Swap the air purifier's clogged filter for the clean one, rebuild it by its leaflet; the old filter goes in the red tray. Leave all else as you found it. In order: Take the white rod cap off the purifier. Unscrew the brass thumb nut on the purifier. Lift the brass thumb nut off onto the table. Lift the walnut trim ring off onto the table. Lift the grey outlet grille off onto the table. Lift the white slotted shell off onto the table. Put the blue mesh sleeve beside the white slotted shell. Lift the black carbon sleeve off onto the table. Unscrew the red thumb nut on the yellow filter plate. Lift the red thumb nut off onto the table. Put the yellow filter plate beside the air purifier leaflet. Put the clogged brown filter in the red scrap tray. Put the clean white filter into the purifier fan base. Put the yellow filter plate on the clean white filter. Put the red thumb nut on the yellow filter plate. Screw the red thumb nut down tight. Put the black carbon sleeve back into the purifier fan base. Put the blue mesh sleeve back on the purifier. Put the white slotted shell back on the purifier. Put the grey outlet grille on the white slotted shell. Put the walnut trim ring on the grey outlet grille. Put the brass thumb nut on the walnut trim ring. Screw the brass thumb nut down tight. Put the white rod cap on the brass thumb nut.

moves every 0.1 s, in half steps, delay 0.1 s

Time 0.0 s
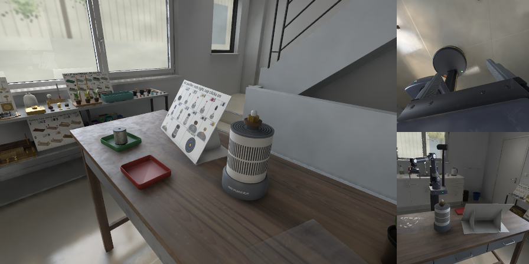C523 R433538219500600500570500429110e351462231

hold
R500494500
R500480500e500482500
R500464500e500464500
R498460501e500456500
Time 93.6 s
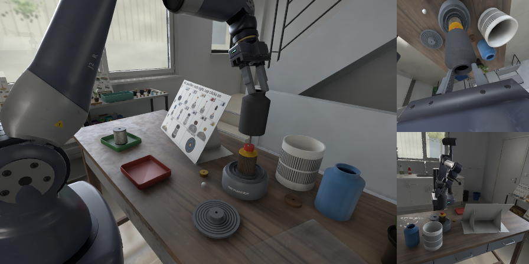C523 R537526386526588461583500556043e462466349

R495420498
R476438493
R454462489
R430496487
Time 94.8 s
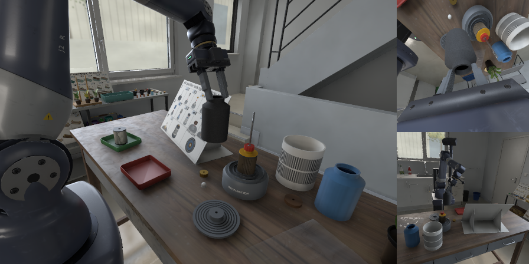C523 R507536381527588461583500556043e445457339

R444588490
R439584490
R437584490
R439582490
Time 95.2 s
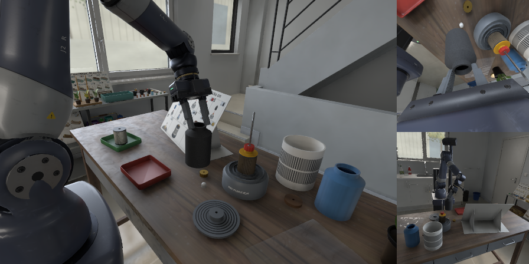C523 R495555380527588461583500556043e443457341

R442584491
R457576492
R476564493
R490546497
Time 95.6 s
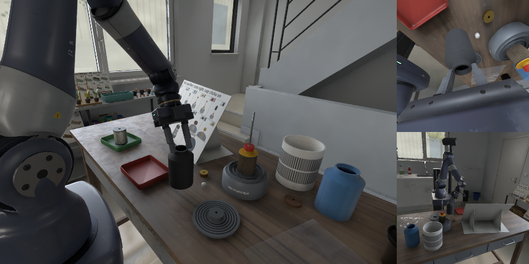C523 R483573378526588461583500556043e443460348

R497526499
R499510498
R499502498
hold
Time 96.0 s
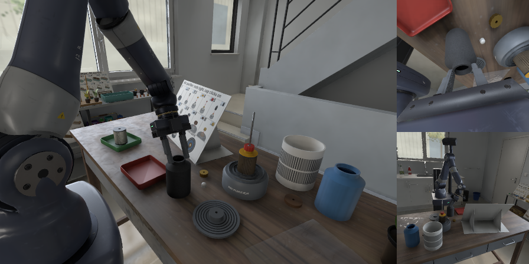C523 R482580378526588461583500556043e445462352

hold
R501502497500500500518
hold
hold
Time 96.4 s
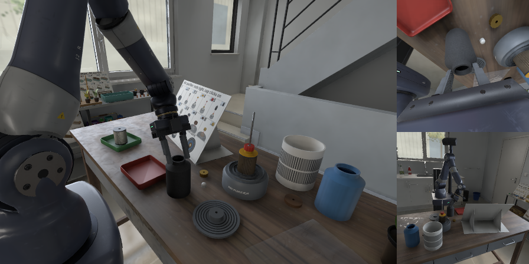C523 R482580378527588461583500556053e445462352

hold
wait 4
R502498499
hold
hold
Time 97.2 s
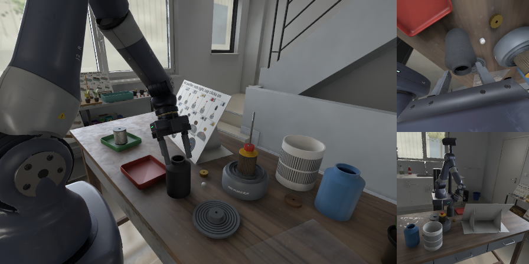C523 R482580378526588461583500556061e445462352

hold
R501478497
R505456496500504500487
R515452488500522500500
R523464481500542500500
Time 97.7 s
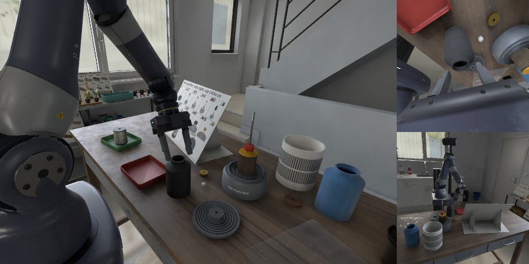C523 R483576378526588461584500555058e444460349

R531474479500556500500
R534478475500562500500
R536482475500564500500
R536486477500566500500
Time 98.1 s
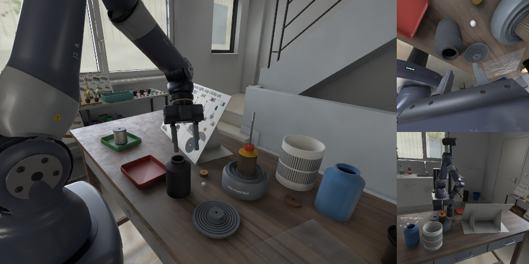C523 R489569373509588454598500519048e449461347

R535488479500566500500
R535486479500564500500
R535486479500562500500
R536486483500564500500
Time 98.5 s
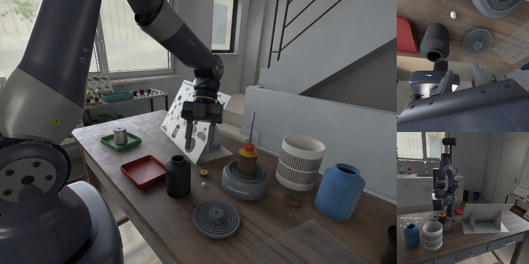C523 R497566369486588455595500470048e458463346

R537486485500564500500
R537486485499564498500
R537486485499564498500
R538484487500564500500
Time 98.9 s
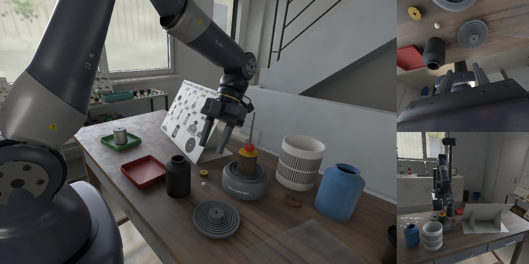C523 R506563365465588469566500424048e469466341

R540484488500564500500
R542484492500564500500
R542486498500564500500
R543488502500564500500
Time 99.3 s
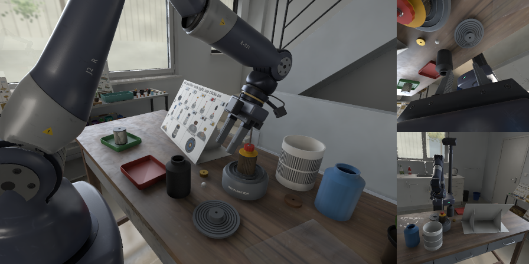C523 R514560364455588487528500404048e474468337

R547492507500564500500
R549494512499564498500
R548496521499564498500
R545500526502564499500
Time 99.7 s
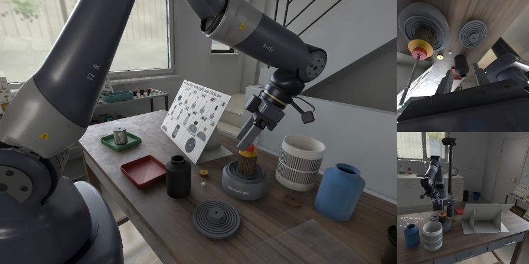C523 R525558365454588509480499402048e479471333

R545502531502564499500
R543504532499564498500
R541504532499562498500
R538504531500556500500
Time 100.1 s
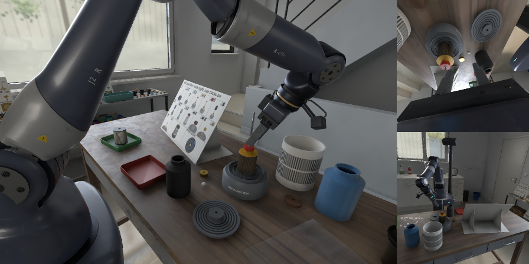C523 R535559372463588530436499423048e482472331

R532504525502536499500
R526504519501516497500
R512502511
R503500503
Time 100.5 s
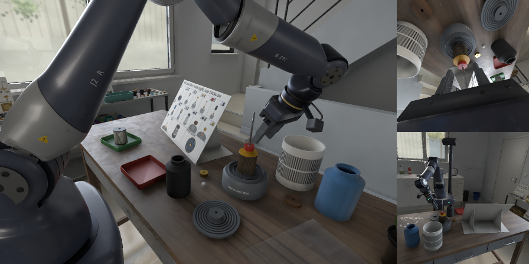C523 R542560378473588539417500444048e484473331

hold
R497498499
hold
hold
hold
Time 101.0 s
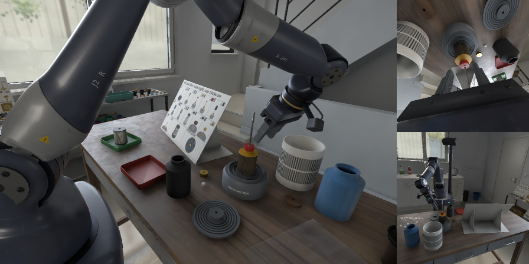C523 R543560378474588539417500444048e484474331

hold
hold
R497498499
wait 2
R491512510
R484526521
R478536527
R476538529
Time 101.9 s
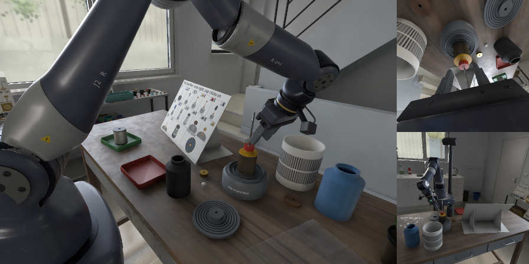C523 R541564381474588539417500444048e484474333

R478534529
R483528523
R486520515
R491512510
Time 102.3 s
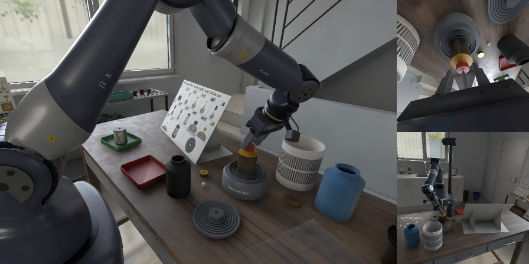C523 R536571388474588539417500444048e484475337

R495506504
hold
hold
R499498498500500500460
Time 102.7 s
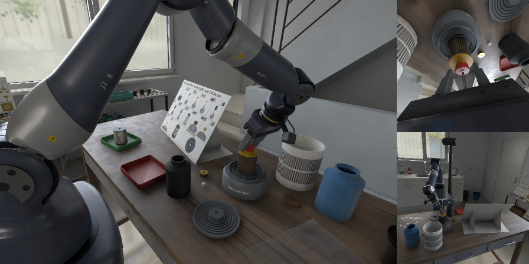C523 R536572388474588539417500444048e484476337

R499498498500500500460
R497498499500500500460
R497498499500500500463
hold
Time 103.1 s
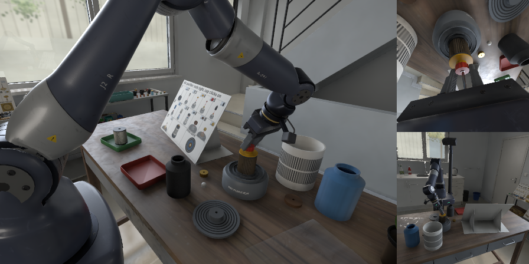C523 R536572388474588539417500444031e484476337

hold
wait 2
R497498499500482500500
R497498497500460500500
R496498495500434500500
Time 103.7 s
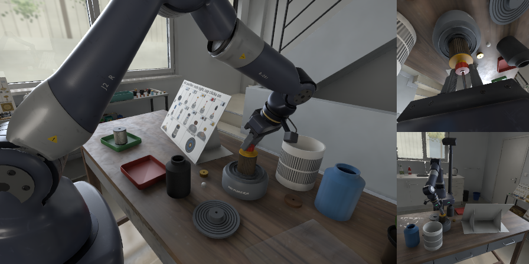C523 R535572388469588535426500433030e486478339

R496498495500418500500
R496498495500410500500
R497496492500410500500
R497496492500410500500
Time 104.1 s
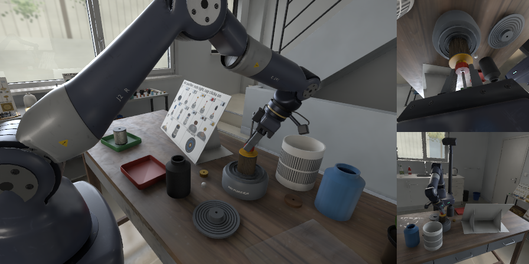C523 R535572387455588513473500404030e491485344

R500496494500410500500
R502496493500408500500
R502496493500410500500
R502496493500410500500
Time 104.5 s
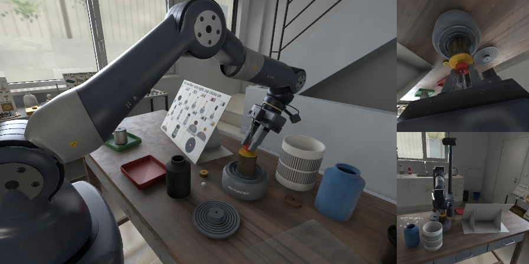C523 R535573386457588481540500408030e492493353

R504496494500408500500
R504496494500410500500
R504496494501410502500
R505496496501410502500
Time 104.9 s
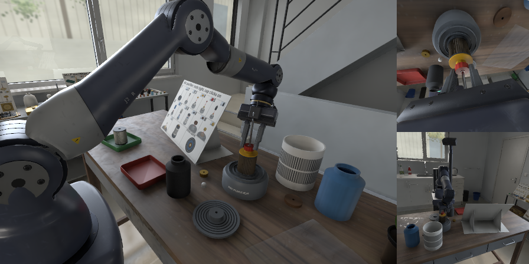C523 R536573385479588458589500454030e487491360

R507496495500410500500
R508496497500410500500
R506496498498408501500
R506496500498408501500
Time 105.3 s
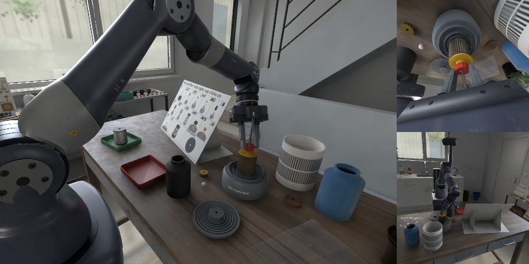C523 R537572385510588454598499521030e477483360

R506498500501412502500
R506498500501410502500
R504498501498410501500
R505498502498410501500
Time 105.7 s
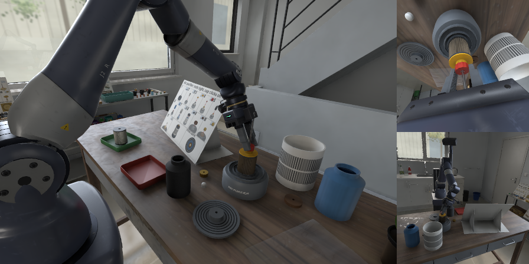C523 R538572386537588471562499578030e468472355

R503498503498412501500
R503498503501410502500
R501500504501412502500
R501500502500430500500
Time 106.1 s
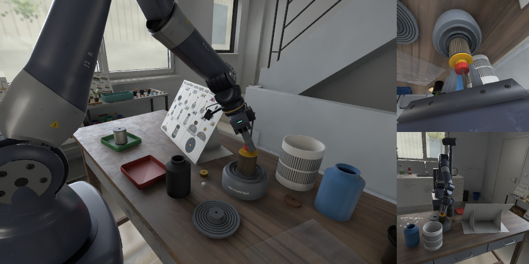C523 R538572387547588501499499600030e463465345

R500500500500450500500
R500500500500474500500
hold
R501500497500500500500
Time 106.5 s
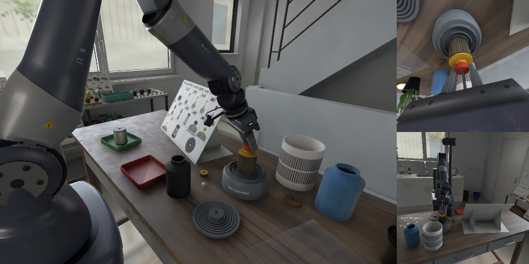C523 R538572387545588516468499595030e462463340

hold
hold
R499500498498500501513
hold
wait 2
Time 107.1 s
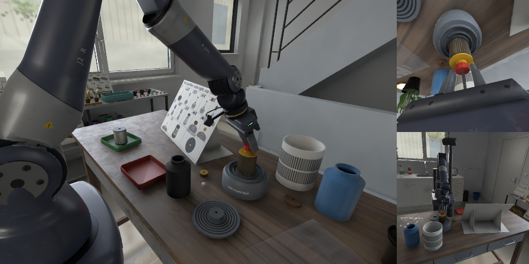C523 R538572387544588515467500595042e462463340

R499498498502504499500
R501498497502526499500
R501498496500550500500
R500498494498572501500
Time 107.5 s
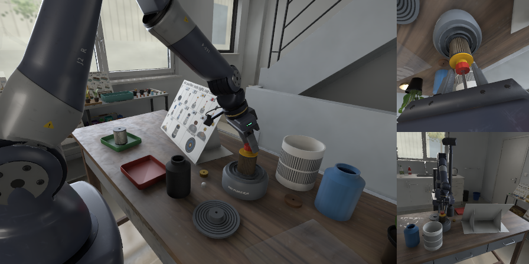C523 R538572387545588512475499597043e462463341

R499498492499590498500
R499498492499602498500
R497498492499612498500
R495500493500616500500
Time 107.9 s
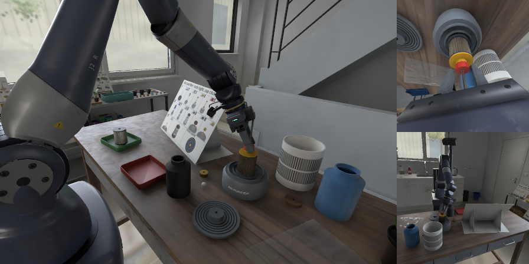C523 R538572386543588482538500592043e465468350

R494500494500618500500
R492500494500618500500
R492500494499616498500
R492498494499616498500
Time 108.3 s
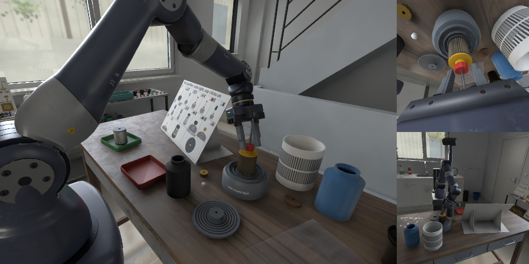C523 R537572385514588455596500529043e475480359

R490498497500618500500
R491498499500618500500
R492500501500616500500
R494500502500616500500
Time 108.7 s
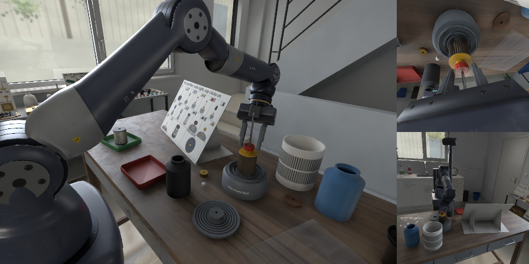C523 R536572385474588461583499445043e487492359

R495500504502618499500
R496500506502618499500
R498498505500618500500
R500498506500616500500
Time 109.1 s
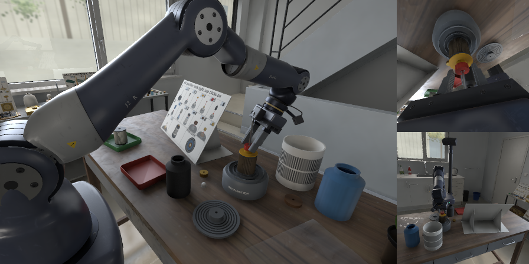C523 R535572387453588500499500400043e492489347

R500498506501616497500
R502498506501618497500
R503498503500618500500
R505500502500618500500
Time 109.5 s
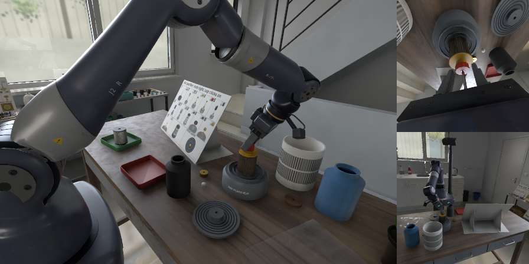C523 R535572388467588533429500429043e486479339

R505500502499618498500
R504498499499612498500
R505498496499602498500
R505498496499594498500
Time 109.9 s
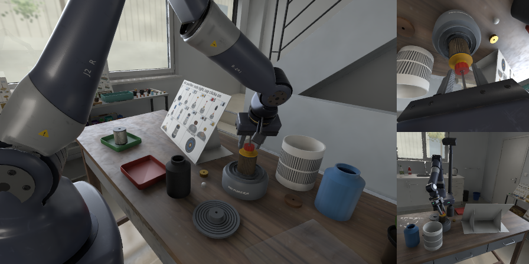C523 R537572389504588546400500509043e474467334

R504498499500580500500
R504498499502558499500
R503498497502530499500
R501498497500508500460
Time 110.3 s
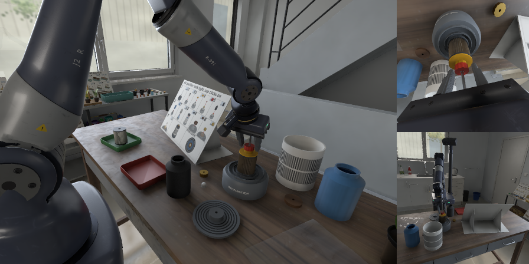C523 R538572388529588537422500563043e466463335

R499498498500500500460
R500500500500500500462
hold
hold
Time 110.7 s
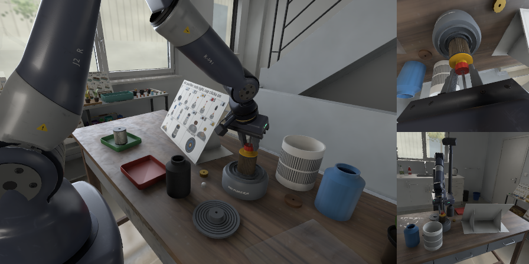C523 R538572388531588536425499566030e465463336

hold
R498500501500482500500
R496500501500460500500
R494500502500436500500
R494498500500418500500
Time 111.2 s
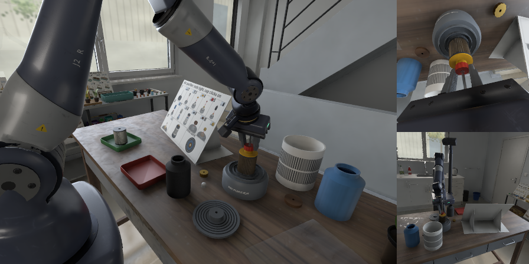C523 R538572388525588540416500555030e467463335

R494498500500412500500
R494498500500412500500
R493498498500410500500
R493498498500410500500
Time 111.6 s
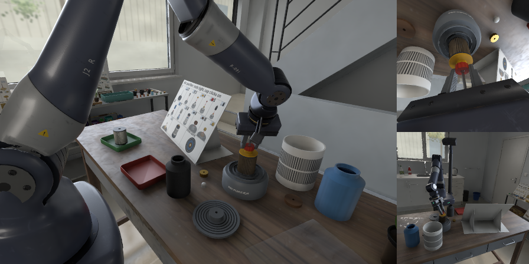C523 R537572388497588547400500494030e476469334

R492498496500410500500
R494498496500410500500
R496498495500412500500
R495498493500410500500
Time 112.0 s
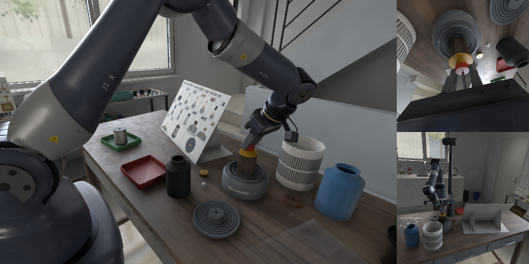C523 R535572388468588535426500432030e486478339

R497496492500412500500
R497496492500412500500
R499496492500410500500
R502496493500410500500
